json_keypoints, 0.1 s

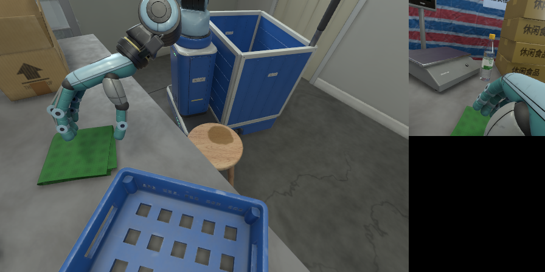R 694 663 763, 24 46 -85, 97 -13 20, 68, tips 18 13 148, 25 99 149, 5 99 149, -15 100 145, -33 102 130. Camera 603 967 1068, -30 -57 -76, -93 36 10
{"arm": {"points": [664.8, 608.1, 865.7, 650.9, 669.1, 754.2, 736.4, 657.8, 772.2], "thumb": [18.0, 12.7, 148.3], "index": [24.9, 98.5, 149.0], "middle": [4.8, 98.6, 149.2], "ring": [-14.8, 99.7, 144.7], "little": [-32.7, 101.6, 129.8]}}

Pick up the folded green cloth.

{"arm": {"points": [662.4, 604.3, 860.1, 649.0, 664.9, 748.3, 734.3, 653.3, 766.5], "thumb": [18.1, 12.7, 147.9], "middle": [4.8, 98.8, 149.2], "ring": [-14.8, 100.2, 144.7], "little": [-32.7, 101.4, 129.8]}}
